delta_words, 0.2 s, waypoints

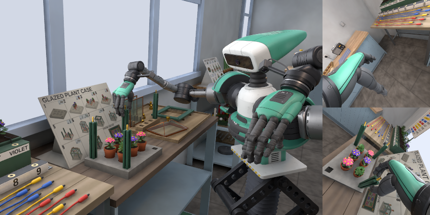R -147 378 1278, 0 100 -1, -48 -1 -87, 37, tips 14 21 125, 24 73 126, 6 73 126, -10 40 64, -22 40 57. L 238 248 601, 0 100 -1, 81 0 58, 96, tips 15 12 123, 21 -106 124, 4 -106 125, -13 -107 122, -28 -104 102. Base. Camera 550, 1 26 96, 100 -5 0

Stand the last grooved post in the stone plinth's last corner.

R up 36 away 1 close 1t500500500i500500500m500500500r500500501l501500502 L right 0 B500500500
